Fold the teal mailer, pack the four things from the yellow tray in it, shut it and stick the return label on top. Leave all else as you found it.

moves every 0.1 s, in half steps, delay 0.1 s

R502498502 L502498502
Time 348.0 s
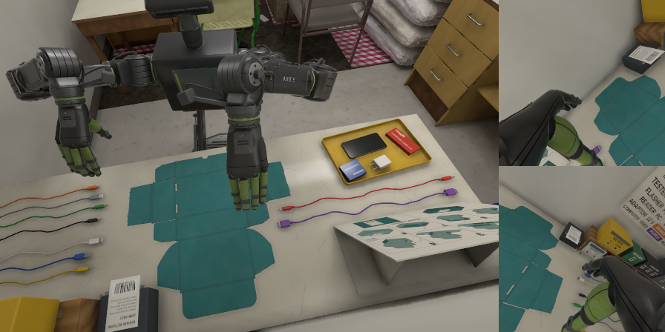C558 R393625347500600500501500400096t515488623i521606624m504606625r487607622l472604602e330612400 L487616318500600500498500600096t515512623i521394624m504394625r487393622l472396602e535608387

B498497506
B495490521
B491483538
B488478547
B488479545
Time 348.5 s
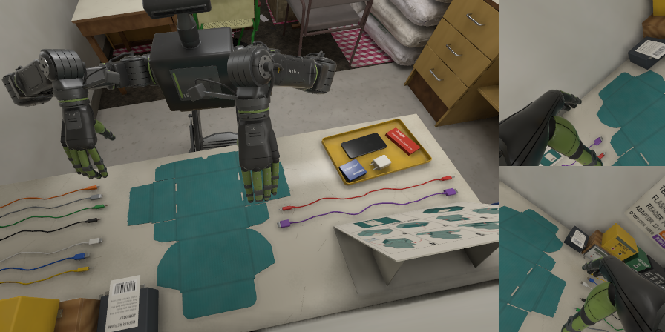C558 R398625345500600500511500401096t515488623i521606624m504606625r487607622l472604602e330612393 L495616327500600501488500599096t515512623i521394624m504394625r487393622l472396602e535607400

B491485534
B496493516
hold
hold
hold
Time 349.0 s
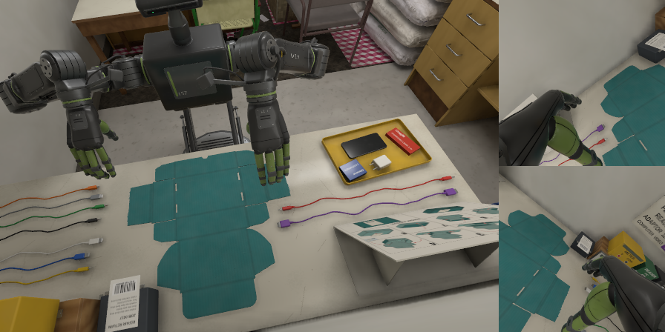C558 R401625345500600500517500402096t515488623i521606624m504606625r487607622l472604602e330612388 L499617332500600501482499598096t515512623i521394624m504394625r487393622l472396602e534608407

hold
hold
hold
hold
hold
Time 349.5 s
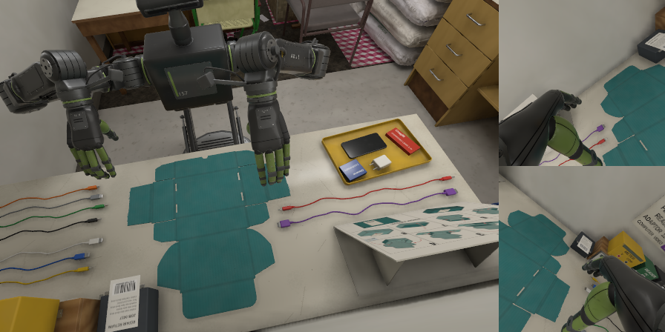C558 R401625345500600500517500402096t515488623i521606624m504606625r487607622l472604602e330612388 L498616332500600500482500598096t515512623i521394624m504394625r487393622l472396602e534608407

R501494502 L501494502
R499484502e500486500 L499484504e500486500
R499470504e500472500 L499470504e500472500
R501458504e500462500 L499458502e498462499
R501450502e504456499 L501450502e494456498
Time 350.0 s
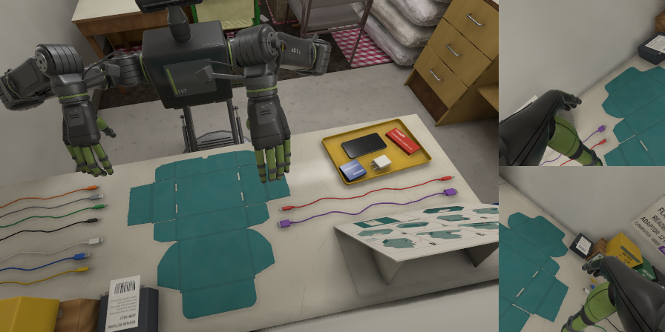C558 R401619345500600500517500402096t515488623i521606624m504606625r487607622l472604602e330607388 L498610332500600500482500598096t515512623i521394624m504394625r487393622l472396602e534602407

R501452502e502458499 L501452502e496458499
R499458502e501462498 L501458502e499462498
R499458502e500460500 L499458502e499460498
R499456502e500458500 L499458502e500458500
R501456502e500458500 L501456502e500458500
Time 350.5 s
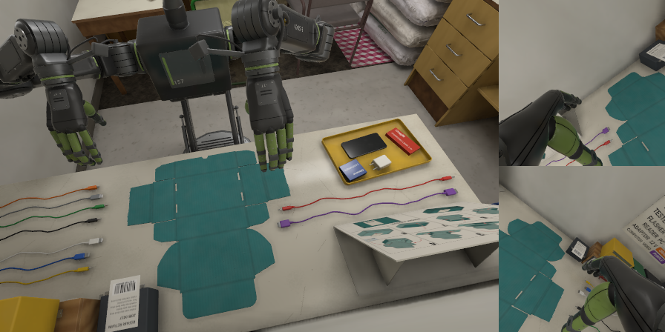C558 R401607345500600500517500402096t515488623i521606624m504606625r487607622l472604602e331595388 L498598332500600501482500598096t515512623i521394624m504394625r487393622l472396602e533590407

R501458502e500460500 L501458502e500460500
R501460502e500462500 L499460502e500462500
R501460502e501462498 L499460504e500462500
R499460502e500462500 L499460504e501462498
R499466504e498464499 L501466502e504466499
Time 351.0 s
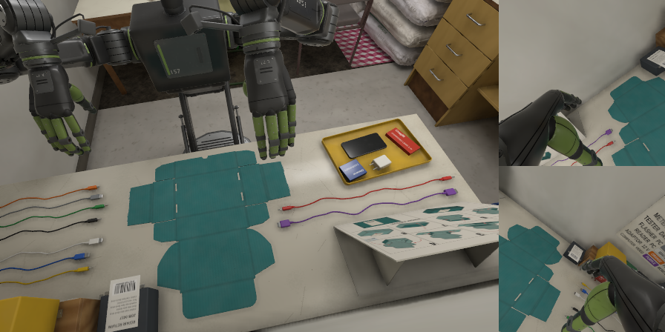C558 R401596345500600500517500402096t515488623i521606624m504606625r487607622l472604602e331584388 L498587332500600500482500598096t515512623i521394624m504394625r487393622l472396602e533579407

R501478504e496474499 L501478502e506474500
R501490502
hold
hold
hold
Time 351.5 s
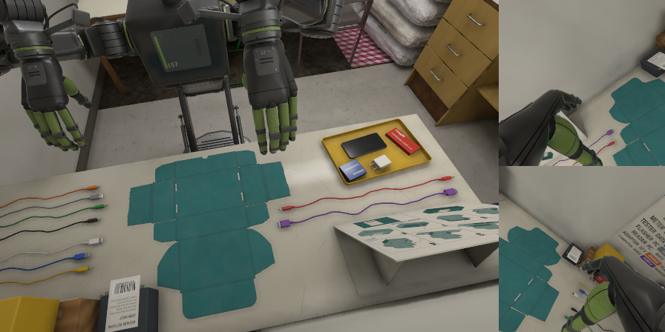C558 R401594345500600500517500402096t515488623i521606624m504606625r487607622l472604602e330581388 L498585332500600501482500598096t515512623i521394624m504394625r487393622l472396602e534576407

hold
hold
Ri498500500m500487500r500495501
Ri496500500m500461491r500472499l501485506
Ri495500500m501443468r501440477l505454502
Rm502453454r502441452l507437478
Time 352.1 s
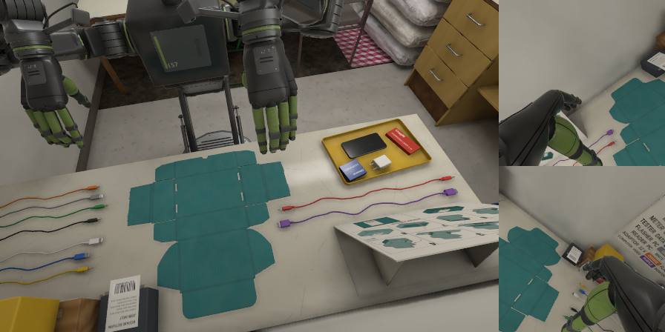C558 R401594345500600500517500402083t515488623i517606624m504567615r485574619l473586609e330581388 L498585332500600500482500598096t515512623i521394624m504394625r487393622l472396602e534576407

Ri498500500m502477460r505466447l506452454
Rr503492468l504481457
Rm501499492r500499492l500500479 L501498502
Rr500500498l501500496
Rm500500499r499500497l501500497
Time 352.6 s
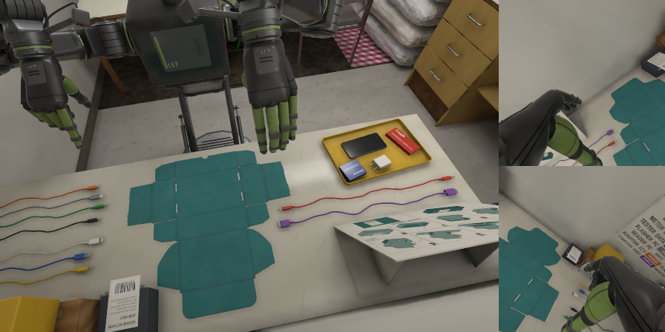C558 R401594345500600500517500402072t515488623i516605624m507544574r490539569l478539562e330581388 L498585332500600500482500598096t515512623i521394624m504394625r487393622l472396602e534576407

R503500503501500498500
R509502505502500492500
R517502507506502487500
R524504511509504482500e499500502
R532506513511504476500e497502503
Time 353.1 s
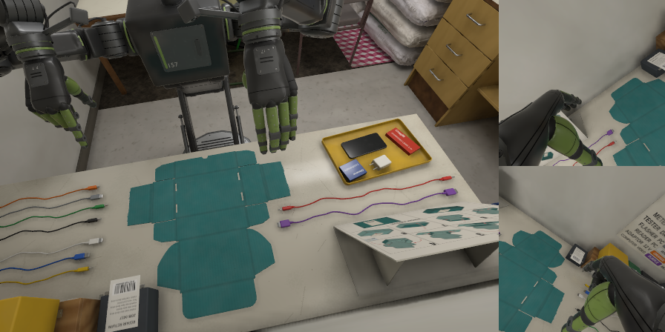C558 R404595346509599504516503401072t515488623i516605624m506544574r490540566l479539560e330581388 L498585332500600500482500598096t515512623i521394624m504394625r487393622l472396602e534576407

R537506517515506471500e496508501
R544506521518508466500e496510499
R549502524524510461500e494512500
R553498527529512456500e494512500
R554494530535514452500e491514502
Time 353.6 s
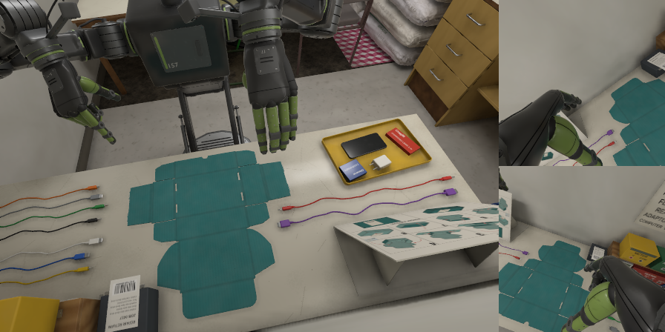C558 R418596352543588520511517402072t515488623i516605624m506544574r490540566l479539560e329584388 L498585332500600500482500598096t515512623i521394624m504394625r487393622l472396602e534576407

R555488532542516447500e491516502
R555478532549520445500e491516502
R554470530558522444500e491516502
R551460527564526441500e491518502
R544452521573528440500e489522503
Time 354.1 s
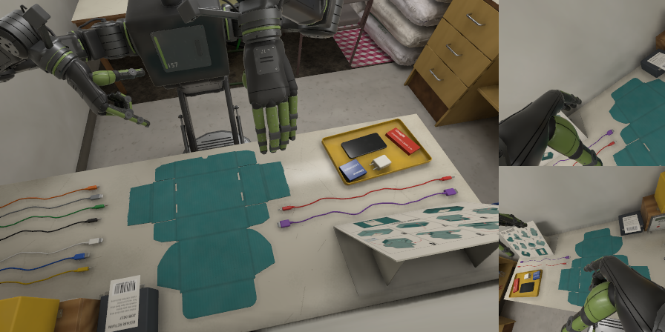C558 R435588360584538538512556418072t515488623i516605624m506544574r490540566l479539560e326588389 L498585332500600500482500598096t515512623i521394624m504394625r487393622l472396602e534576407

R534444512582528438500e488520505
R523440500590530438500e488522505
R514440487596530440500e488522505
R505446474602526442500e491522504
R499458466608524443500
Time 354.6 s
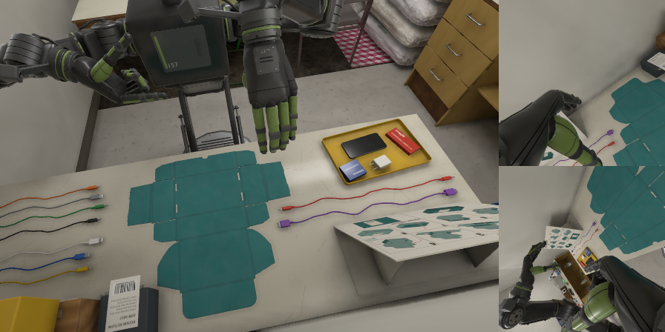C558 R441569357591459509542588480072t515488623i516606624m506544574r490540566l479539560e323593390 L498585332500600500482500598096t515512623i521394624m504394625r487393622l472396602e534576407

R495472459613522445500
R490488454617518446500
R484506446619518446500
R481524441621518447500
R485540442620516445500
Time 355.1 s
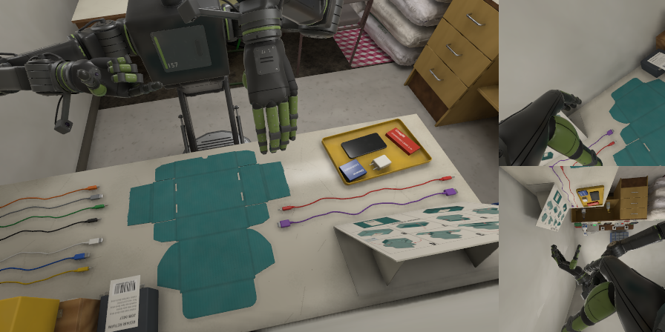C558 R437568340558451435582535546072t515488623i516606624m506544574r490540566l479539560e322598391 L498585332500600500482500598096t515512623i521394624m504394625r487393622l472396602e534576407

R499556452611518446500e511530482
R512568464599518453500e519524476
R517576476589520459500e527526472
R517586484584522461500e533528470
R515594492581524463500e531528471
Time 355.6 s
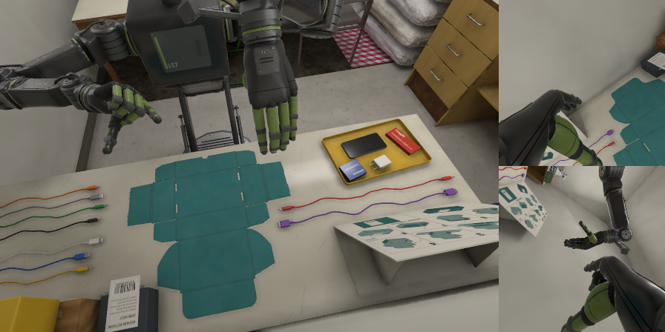C558 R438590328533511406586456525072t515488623i516606624m506544574r490540566l479539560e327605385 L498585332500600501482500598096t515512623i521394624m504394625r487393622l472396602e534576407

R510598501578526466500e532530474
R504602509575528471500e531532478
R498602520572530475500e528532481
R496598528567532477500e532530482
R492596535561532482500e529534485
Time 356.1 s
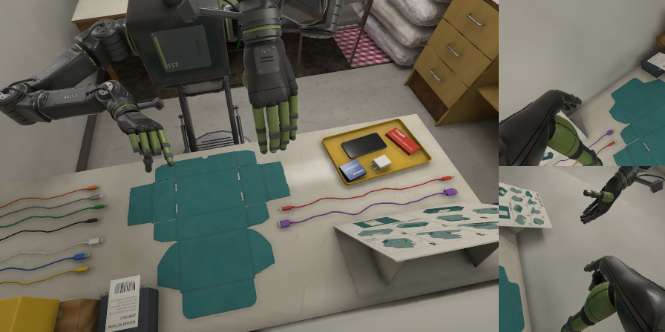C558 R439621332521565427567436463072t515488623i516606624m506544574r490540566l479539560e335614379 L498585332500600500482500598096t515512623i521394624m504394625r487393622l472396602e534576407

R489590540556532487500e529530487
R486582544551532489500e526526489
R485574546545532494500
R483566547540530497500
R481558546536528498500
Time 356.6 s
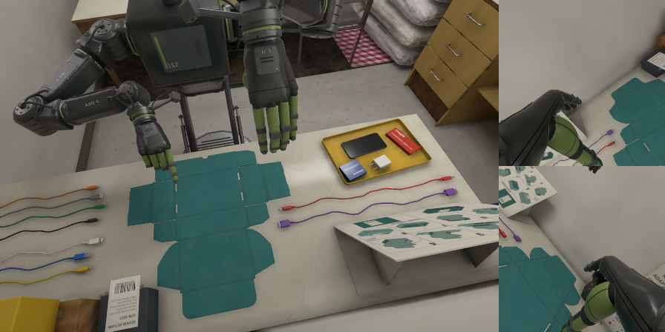C558 R435645345512591459543458420072t515488623i516606624m506544574r490540566l479539560e342623376 L498585332500600500482500598096t515512623i521394624m504394625r487393622l472396602e534576407

R481550545531526500500
R482542543526524503500
R483534539522522502500
R482526532518518503500
R486520527513514504500
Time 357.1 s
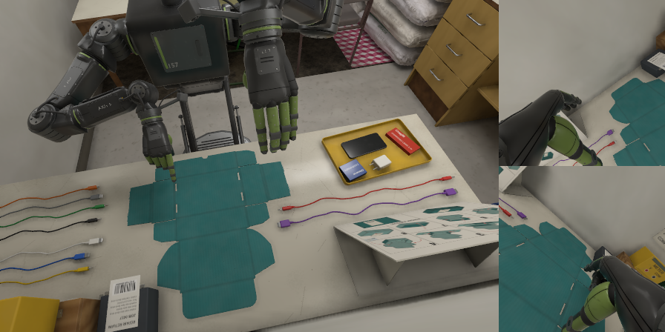C558 R429657356505598480524480405072t515488623i516606624m506544574r490540566l479539560e346628375 L498585332500600500482500598096t515512623i521394624m504394625r487393622l472396602e534576407

R490516522510512503500
R491510516508508502500
R495506511506504502500
R498502506502502501500
hold
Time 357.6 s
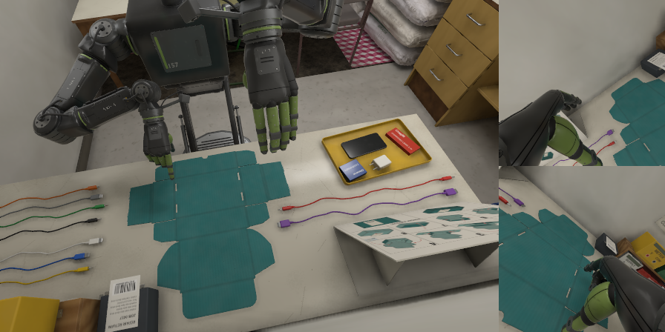C558 R428660360503599486518486403072t515488623i516606624m506544574r490540566l479539560e348630375 L498585332500600500482500598096t515512623i521394624m504394625r487393622l472396602e534576407

R499498502
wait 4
R499496504
hold
R499496502
hold
hold
R508506509t500506502i500494502 L487532515500516500500
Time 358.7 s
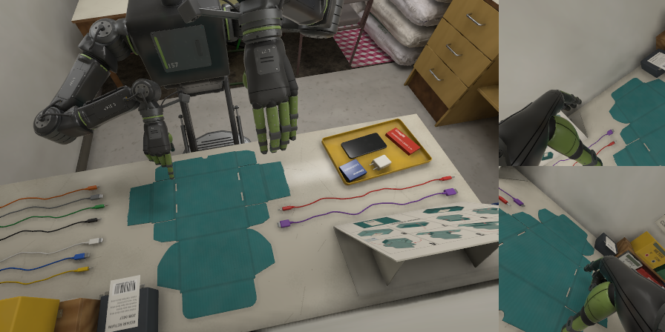C558 R427660360503599486518486403072t515488623i516606624m506544574r490540566l479539560e348630375 L498585332500600500482500598096t515512623i521394624m504394625r487393622l472396602e534576407

R518512516t500512501i500489501 L476566526500530500500
R524514517i500488501 L475578528500536500500
R523512515t500511499i500489496 L476576526500536500500
R520514516t500509495i500488489 L473576521500536500500e530548513
R520514516t500511489i500487483 L470576518499538502500e524546511
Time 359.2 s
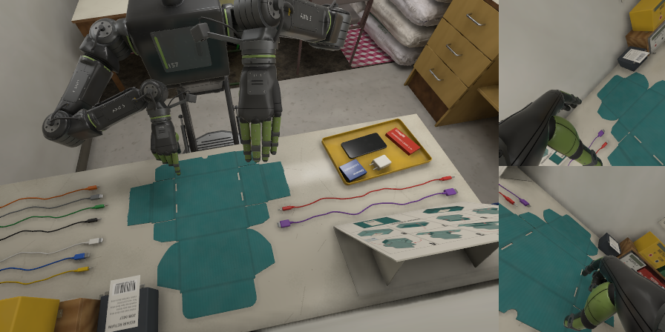C558 R433663363503599486518486403049t515502624i516589623m506544574r490540566l479539560e355634374 L492603338501600500510500599096t515512623i521394624m504394625r487393622l472396602e544590411

R520514516t500512484i500492488 L469574514499538502500e519548507
R522514517t500506489i500497492 L471574513500536500500e513548504
R522514517t500504493i500499498 L472574511500536500500e510544503
R520514516t500502499i501497499m500500499 L471574506500536500500
R520514516t500501498i500499500m499500500 L470574504500536500500
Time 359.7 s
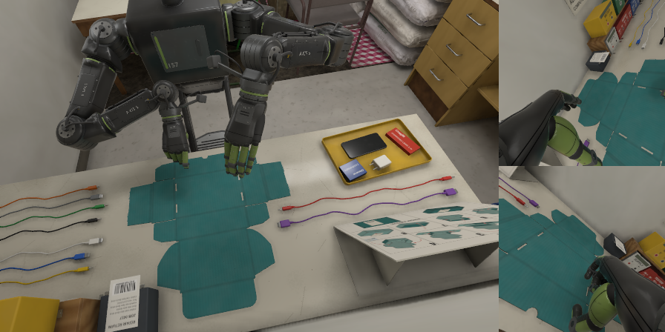C558 R439668367503599486518486403031t516515608i516578608m506544574r490540566l479539560e363638373 L485624341501600500544500590096t515512623i521394624m504394625r487393622l472396602e548602412

R520514516m500500501 L470574504499536502500
R520514516m500500501 L470572504499536502500
R520514516i500501500e530506498 L470572502500536500500
R520514516 L468574501500536500500
R520512516 L470574498500536500500
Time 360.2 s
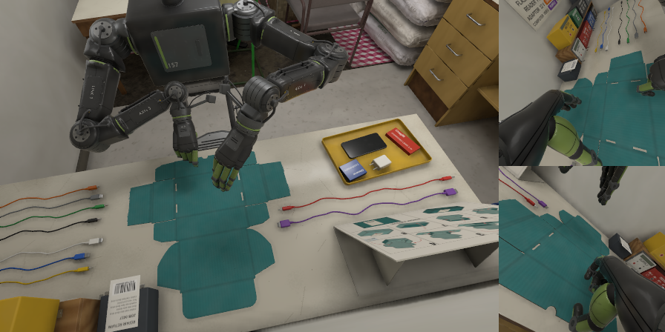C558 R445672371502599486518486403030t516516607i516577608m506544575r490540566l479539560e370641373 L477645342500600500572500569096t515512623i521394624m504394625r487393622l472396602e545615410

R520514516 L469572493500536500500e478534483
R520514516 L468572487500536500500
R520514516 L469570477500536500500
R520514516 L469572470500536500500
R520514516 L468570466498536499500
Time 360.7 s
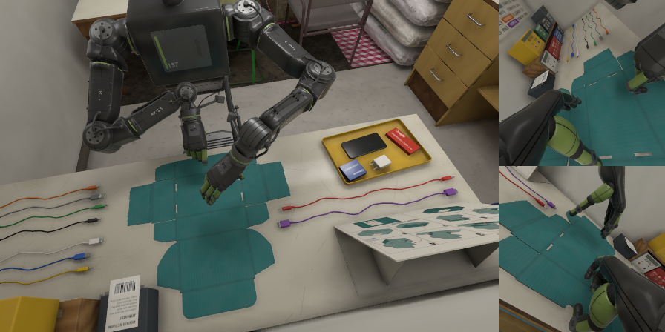C558 R451676375502599487518486403030t516516607i516578608m506544575r490540566l479539560e378645374 L468666337500600500592500540096t515512623i521394624m504394625r487393622l472396602e535625403

R518512516 L470564467498534499500
R512506510 L481538480498520499500
hold
hold
hold
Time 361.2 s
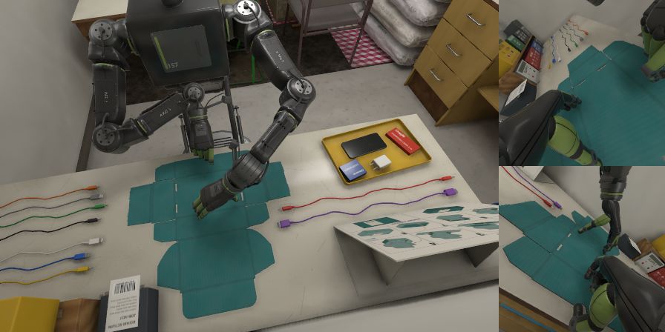C558 R455679377502599487518486403030t516516607i516578608m506544575r490540566l479539560e381646375 L463677332500600500598500522096t515512623i521394624m504394625r487393622l472396602e526629398

hold
hold
L498496499
hold
R498500501
hold
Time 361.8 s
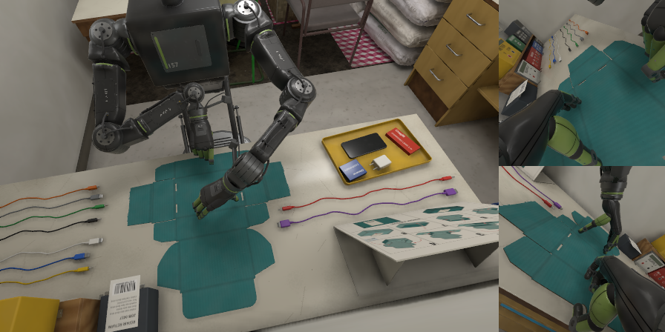C558 R455679377503599487518486403030t516516607i516578608m506544575r490540566l479539560e381646375 L463677332500600500598500522096t515512623i521394624m504394625r487393622l472396602e526629398

hold
hold
R499500502 L498518506500502500500
R502502501 L498536508
R502504501 L496534505
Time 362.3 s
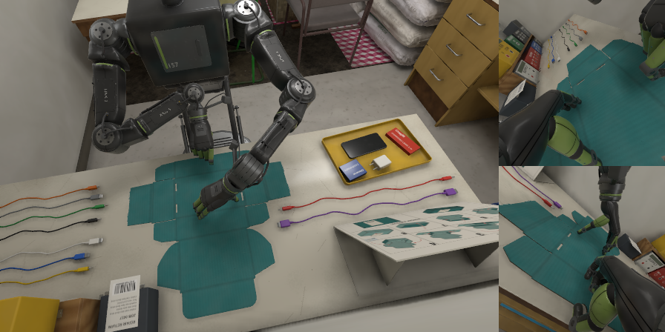C558 R455679377503599487518486403030t516516607i516578608m506544575r490540566l479539560e381646375 L463681332500600500598500521096t515512623i521394624m504394625r487393622l472396602e526631398

R501504502 L497522503
R500506500 L498524508
R499508498 L499528512
R499508498500502500500 L496530520m500498501e507506506
R498508499 L497532526e509506507
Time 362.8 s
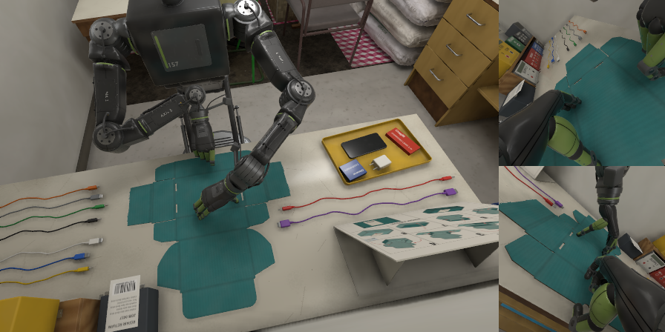C558 R455681377502599486517486402030t516516607i516578608m506544575r490540566l479539560e381647375 L463682333498600497598503522096t512513622i521394624m502395624r487393622l472396602e527633400

R500510500 L497532524t504498501
R498510499 Lm503498502
R498510501 Lt509498501
R498508499 Lt510498501m504498502
R498504499 Lt511498501m505498502
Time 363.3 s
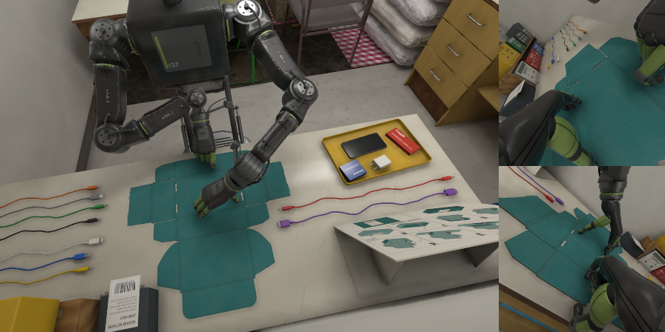C558 R455684377503599486517486402030t515516607i516578608m506544575r490540566l479539560e380649376 L463682334498600496597503522096t510513622i521394624m500394625r487393622l472396602e528633400

R498504499 Lt512498502
Rt501500500 Lt512497502m506499502
Lm506500502
L496534515t511496502m507500502
L498540516m507500502
